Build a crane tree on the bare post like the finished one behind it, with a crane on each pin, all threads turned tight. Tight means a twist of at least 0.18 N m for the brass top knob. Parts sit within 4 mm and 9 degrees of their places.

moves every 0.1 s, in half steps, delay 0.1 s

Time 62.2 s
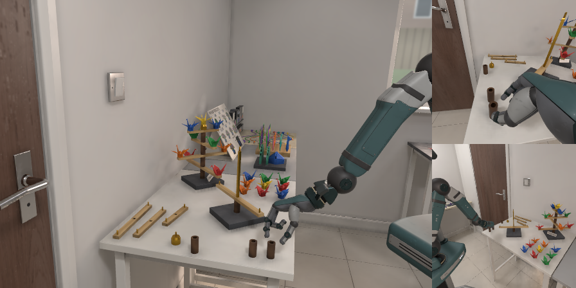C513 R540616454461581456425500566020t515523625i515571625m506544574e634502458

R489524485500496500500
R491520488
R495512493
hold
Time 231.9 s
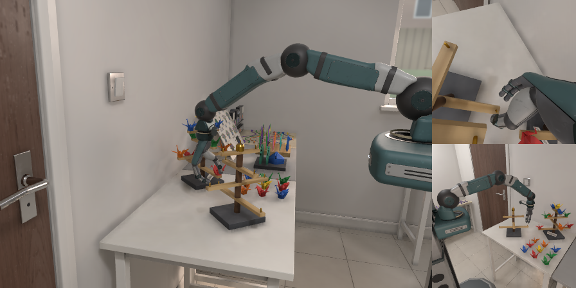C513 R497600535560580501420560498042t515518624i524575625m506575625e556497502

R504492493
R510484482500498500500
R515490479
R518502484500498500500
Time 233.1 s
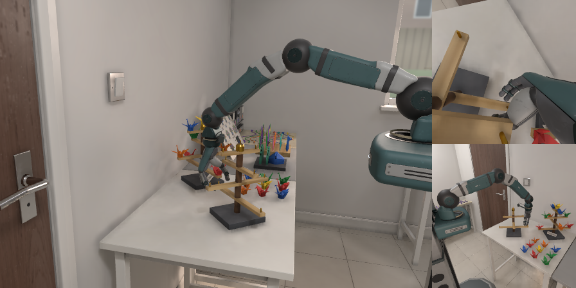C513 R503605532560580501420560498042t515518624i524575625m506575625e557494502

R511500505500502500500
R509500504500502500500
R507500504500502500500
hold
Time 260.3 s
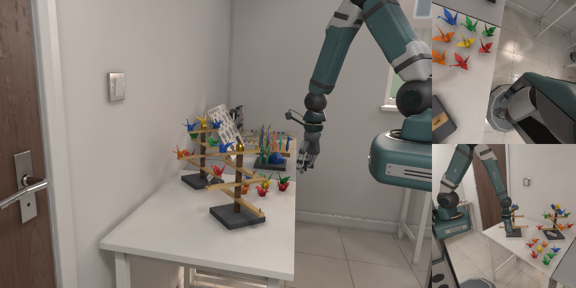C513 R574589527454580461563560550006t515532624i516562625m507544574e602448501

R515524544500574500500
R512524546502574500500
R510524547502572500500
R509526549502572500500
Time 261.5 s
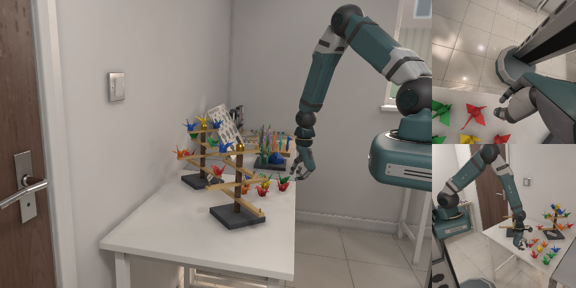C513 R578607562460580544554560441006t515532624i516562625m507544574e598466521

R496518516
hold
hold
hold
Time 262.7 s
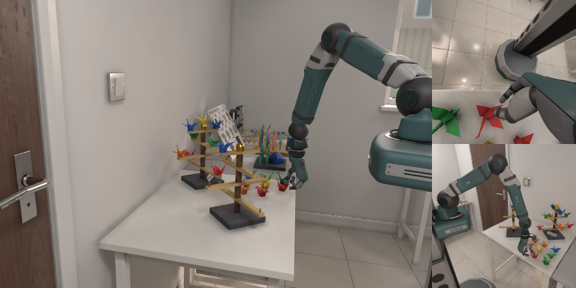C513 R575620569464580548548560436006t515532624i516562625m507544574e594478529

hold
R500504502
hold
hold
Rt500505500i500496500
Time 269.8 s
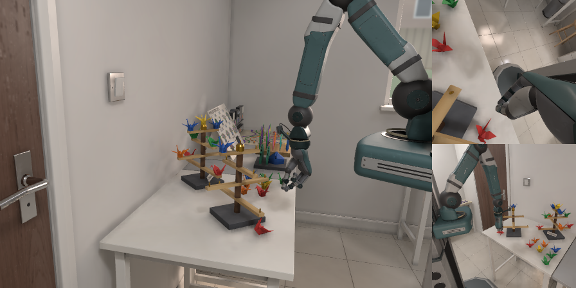C513 R557597504445582486581557514000t515541624i517553625m507543569e582452491

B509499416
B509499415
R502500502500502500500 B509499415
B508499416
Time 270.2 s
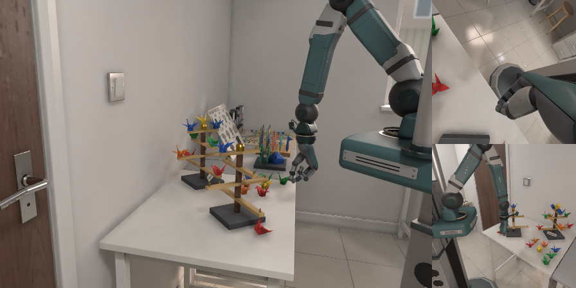C513 R568597525443582500582557494000t515541624i517553625m507543569e589452506

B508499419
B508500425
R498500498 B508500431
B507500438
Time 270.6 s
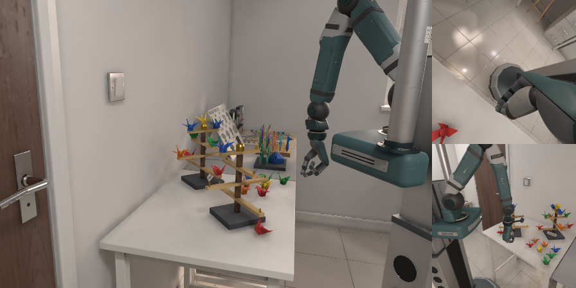C513 R583597541445582513579557475000t515541624i517553625m507543569e600452518

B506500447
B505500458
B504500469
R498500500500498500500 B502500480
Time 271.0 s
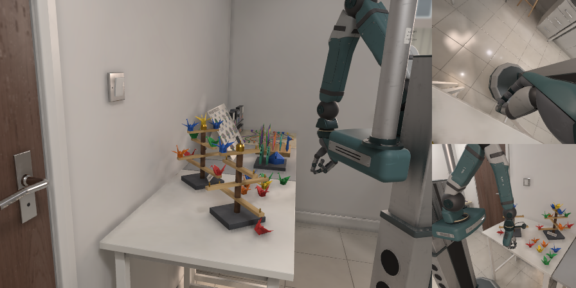C513 R594597550447582520574557464000t515541624i517553625m507543569e608452525

B500500491
B495500500
B485500506
B472500511
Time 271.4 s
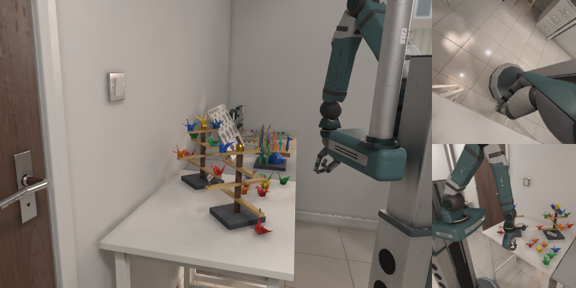C513 R597597550448582521574556463000t515541624i517553625m507543569e611452526

B460499517
B450499521
B442498521
R500498498 B437498521
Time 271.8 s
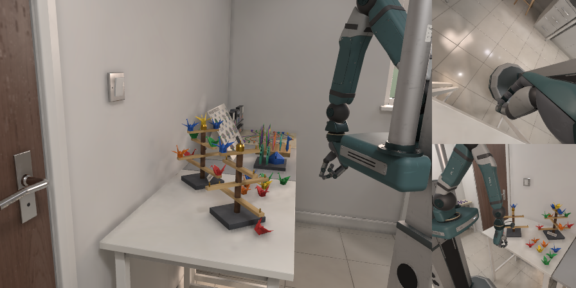C513 R598597531447582520575556465000t515541624i517553625m507543569e612452510

B434498521
B433498519
B435498519
B439498517
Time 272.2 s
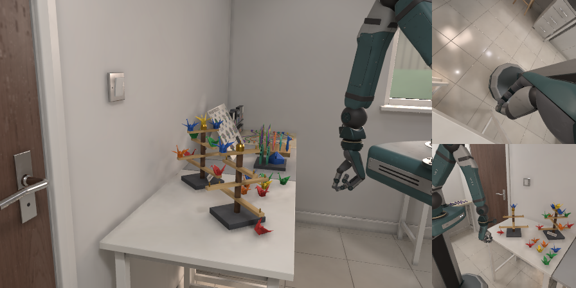C513 R599597502446582517577557469000t515541624i517553625m507543569e615452482

B446498515
B455498511
B466499507
B477499503
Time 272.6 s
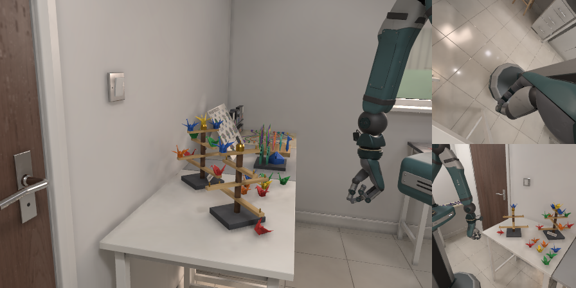C513 R602596479445582514578557473000t515541624i517553625m507543569e619452458

hold
hold
hold
hold
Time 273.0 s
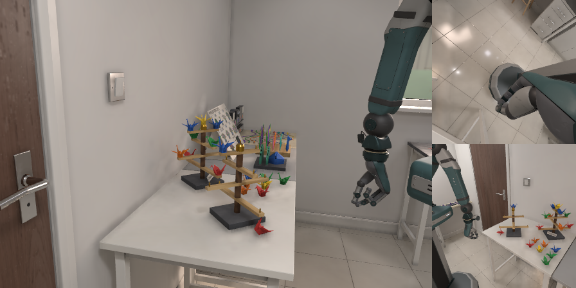C513 R603597475445582514578557473000t515541624i517553625m507543569e620452453

hold
hold
hold
R496496501502492500500 B500500500
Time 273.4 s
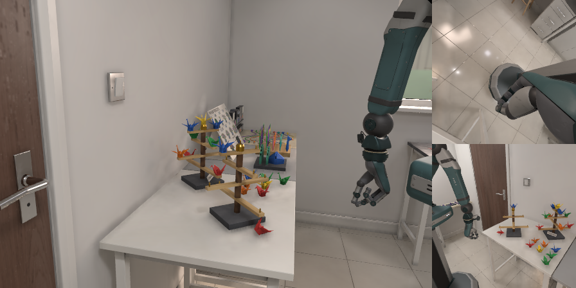C513 R603597475445582514578557473000t515541624i517553625m507543569e620452453

R492494498502480502500t501500500i499500500m500500501
R484496498503462505500t500495500i499505500m500500503
R477498501505448505500t500492501i499508501m500500504
R471502500509438506500t500492501i499508501m500500502
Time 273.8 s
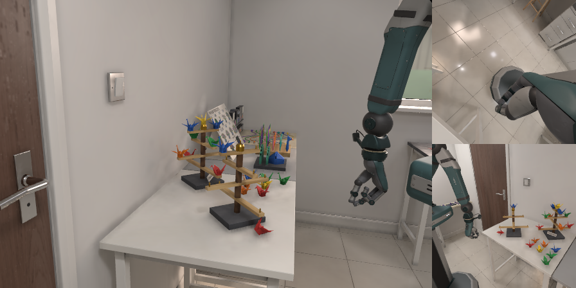C513 R600596475442581504580559490000t515538624i516555625m507543571e620451452

R469504499509432506500i499505500m499500502
R467506499509430504500
R465506500509430504500m500500501
R466508498512428503500i500501500
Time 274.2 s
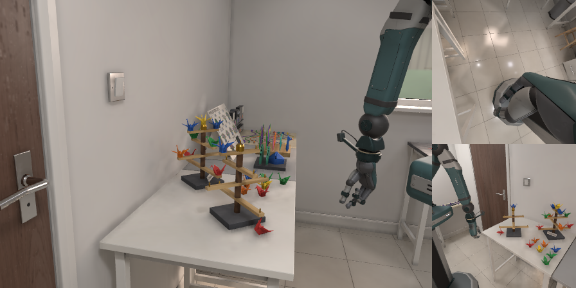C513 R594597473442579480573561532005t515532625i515561625m506543574e618452452

R466506498512428503500
R464506496512428501500
R464508496514430501500
R464508496514430501500
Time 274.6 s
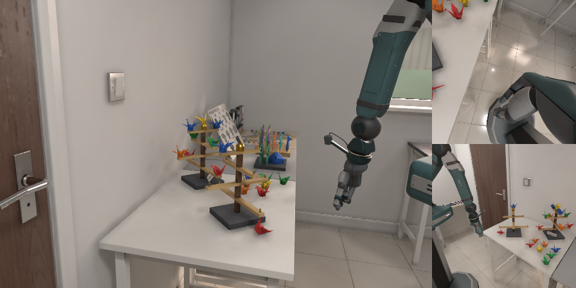C513 R588598473455581462549558565006t515532625i516562625m506544574e614454453

R464506496515430499500
R463506493515428499500
R463506493515430497500
R463506492515430497500
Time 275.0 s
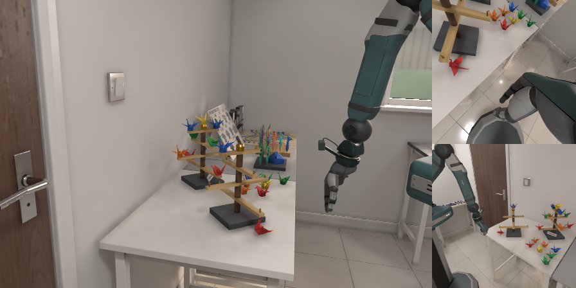C513 R580600471481586452504549587006t515532625i516562625m506544574e610456452

R463506492517430498500
R463506490517430498500
R463506490519430496500
R464508488519430496500
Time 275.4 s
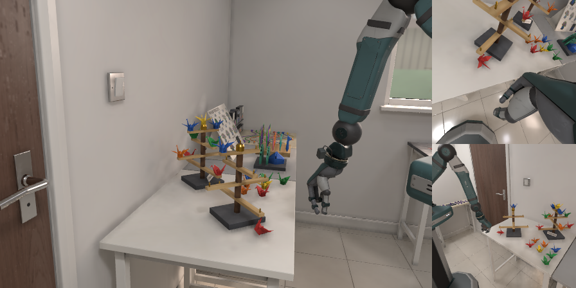C513 R574602470506591460460539583006t515532625i516562625m506544574e605458451

R464508486519432496500
R466506486519432496500
R466506488521432497500
R466508486522432495500
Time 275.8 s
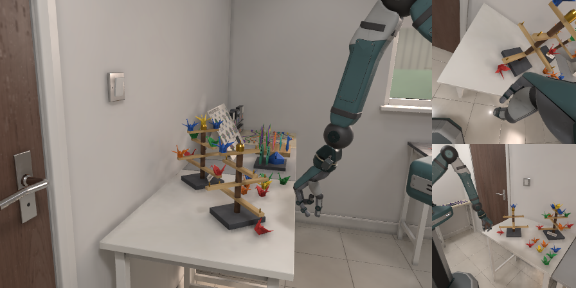C513 R567603469524595482425530558006t515532625i516562625m506544574e600460448

R467508484524432495500
R469508485524432495500
R469508485526432496500
R471510485526432496500
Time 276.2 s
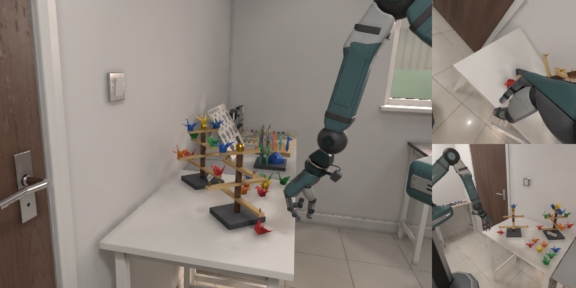C513 R561605467530595512406527520006t515532625i516562625m506544574e596462445

R471510485528434496500
R471510485530434496500
R472510487530434495500
R474512488530436495500
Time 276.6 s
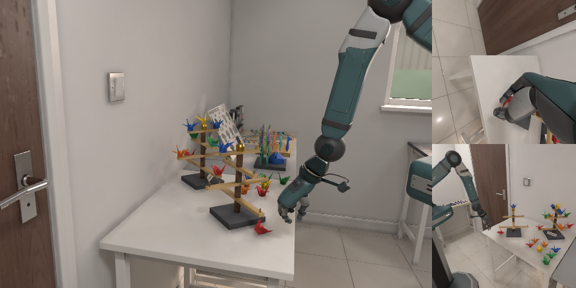C513 R554607466519588544407530479006t515532625i516562625m506544574e591465441

R472514489532436495500
R471516491534436495500
R473518494534438495500
R474520498534444495500
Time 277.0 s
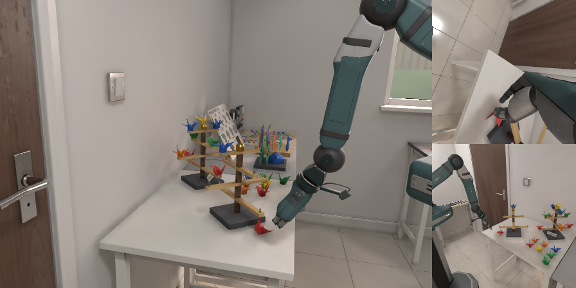C513 R548609465496574567426543449006t515532625i516562625m506544574e586469439

R475522502531452497500
R480522508523466497500
R487522511515478497500
R492514508
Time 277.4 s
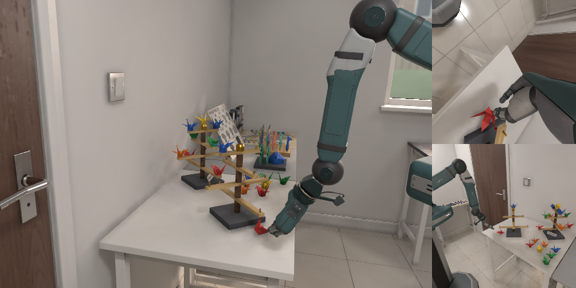C513 R542613466476560576445556438006t515532625i516562625m506544574e581476439

hold
R500500500500500500500
hold
hold
R499502506498502500500
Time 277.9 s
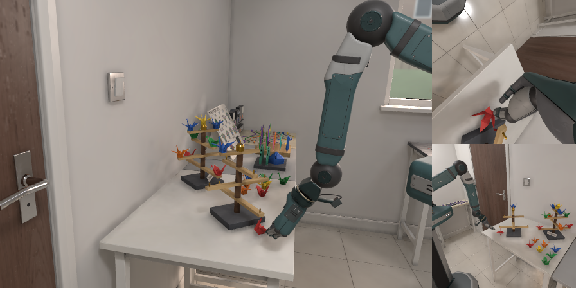C513 R541615467474559577447557438006t515532625i516562625m506544574e580478440

R495506511497506497500
R490508516493510494500
R490510518491510494500
R489512520493510494500
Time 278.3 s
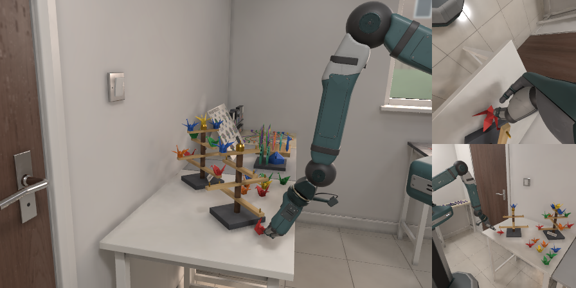C513 R540616469479562576445557438006t515532625i516562625m506544574e580479441

R491516521495510497500
R493518521497508497500
R497518522
R496516519500504500500
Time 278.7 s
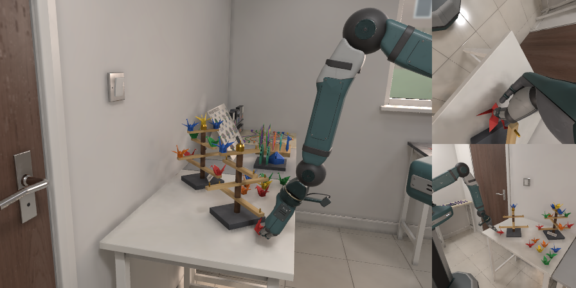C513 R539620474485565574443556440006t515532625i516562625m506544574e580481443

R497512514
R498508508
hold
hold
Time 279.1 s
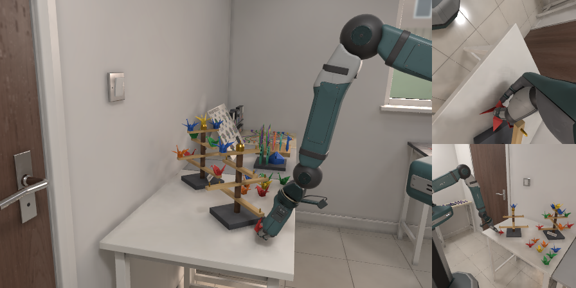C513 R538622476487565575442556441006t515532625i516562625m506544574e579484445

hold
Rt500506499i500496500
hold
Rt500505500i501496500
Rt500504500i501495500
hold
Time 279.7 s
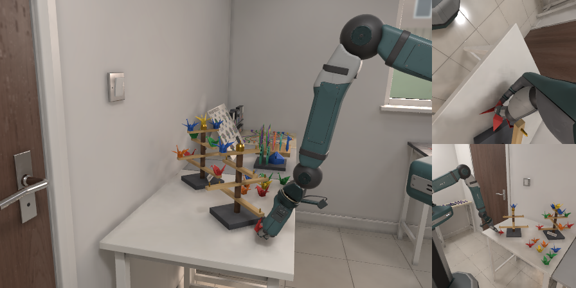C513 R538622476486565575442556441000t515537624i516558625m506543574e579484445

Rt500504500i500495500
Rt500501500i500497500
Rt500502499i500497499m500500499
R500492500m500500497
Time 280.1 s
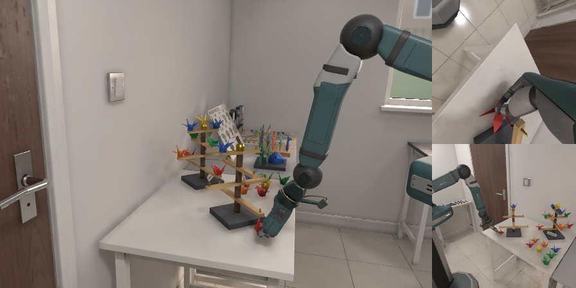C513 R538622476486565575442556441000t515539625i516555626m506543574e579484445

R500480500t500506499i501496499
R502472500m500500497
R502470500m500500498
R500476502
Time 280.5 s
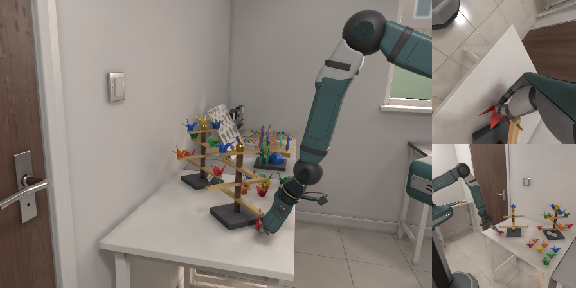C513 R538619476486565575442556441000t515539624i516554626m506544571e580481445

hold
hold
hold
R502484500500502500500
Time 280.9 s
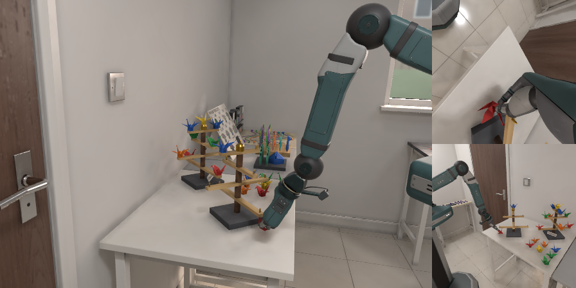C513 R538616476486565575442556441000t515540625i517554626m507544570e582479444

R502468500498506502500
R507470504491518504500
R511482507484532507500t501503498i500495498m500500499
R516492510475548509500
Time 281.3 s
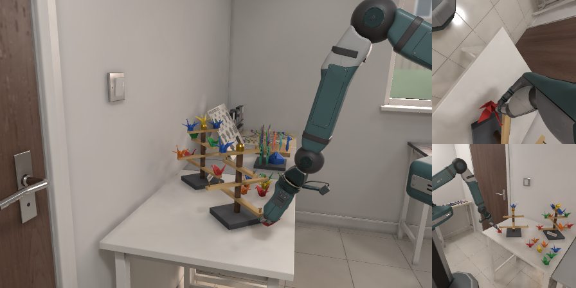C513 R539611477490567573438553443000t515540625i517554626m507544570e584475443

R520494513471558510500
R520494513471564512500
R519494515471566512500
R519496515471566512500
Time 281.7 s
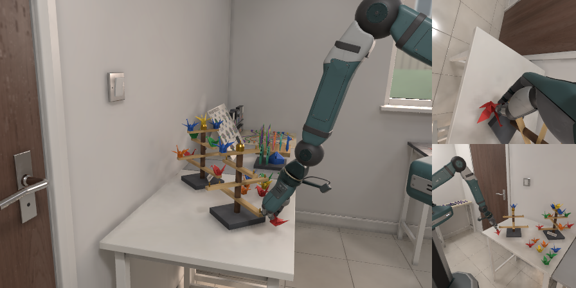C513 R544610478511580559416539463000t515539624i516553626m507544569e587473445

R519496515471566512500
R519496515473566512500
R519496515473568512500
R520496513473568512500
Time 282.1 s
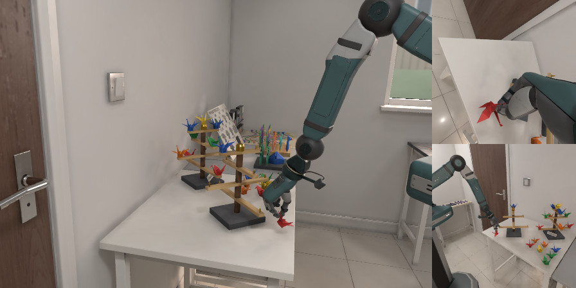C513 R548610480526591531404527501000t515539624i516553626m507544569e590471449

R519496515475568513500
R518496512475568513500t502504499
R516494512476568513500
R514492511476568513500
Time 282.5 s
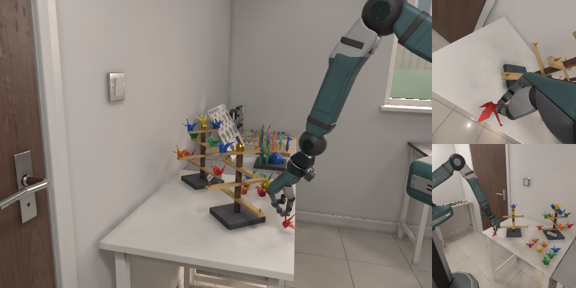C513 R551609481526597503410523538000t515539624i516553625m507544569e593470452

R514492511476568513500
R510492509477568511500
R509490506477566511500
R507488506477568511500
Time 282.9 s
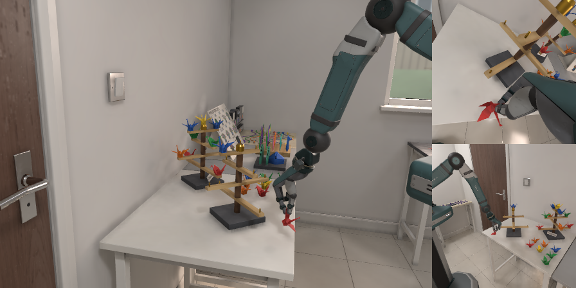C513 R554608482511597477436525573000t515539624i516553625m507544569e596469454

R503488505478568514500
R500486502478568514500
R496484501479568512500
R494484499477568511500
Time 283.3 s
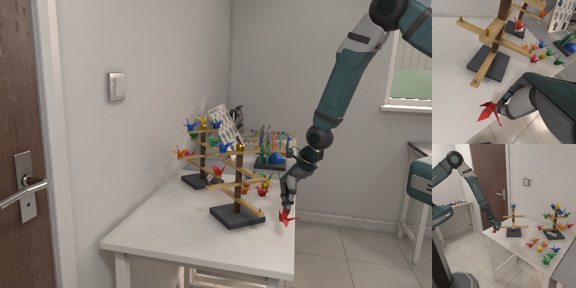C513 R553605482483590460479536591000t515539624i516553625m507544569e598467454

R493484496479568512500
R489482495479568512500
R487480493479568510500
R485480493477568509500
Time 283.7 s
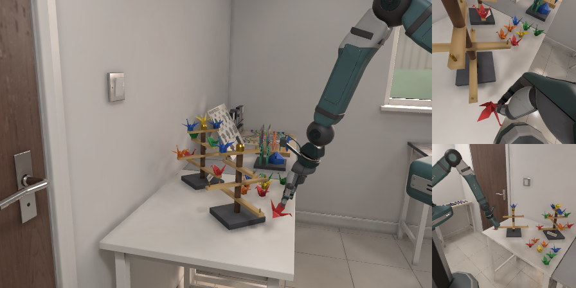C513 R550601482456581462520550584000t515539624i516553625m507544569e599465452

R483482492479568510500
R482482490480570508500
R482482488480570508500
R480480489480570506500
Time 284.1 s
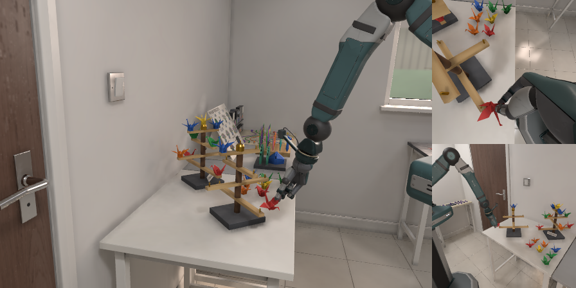C513 R546597481435573478552564557000t515539624i516553625m507544569e598462448

R478482489480568506500
R478484487483568504500
R478488487483568504500
R478492489485564503500
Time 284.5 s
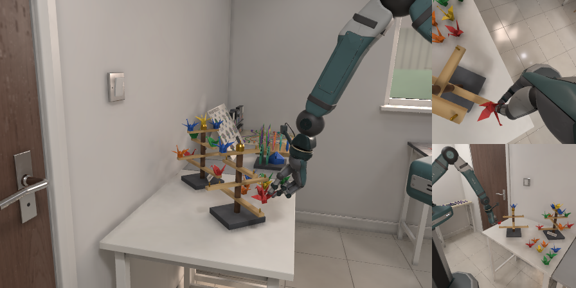C513 R541593479427568503568572516000t515539624i516553625m507544569e597460444

R480498489487556503500
R485508493489542502500
R491516494494526501500
R495512497498512502500
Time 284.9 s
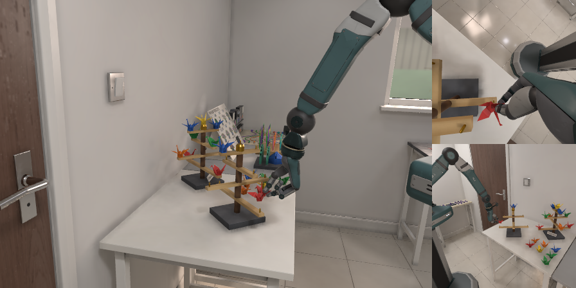C513 R538592478431568525566573482000t515539624i516553625m507544569e594462442

hold
hold
hold
R502492502
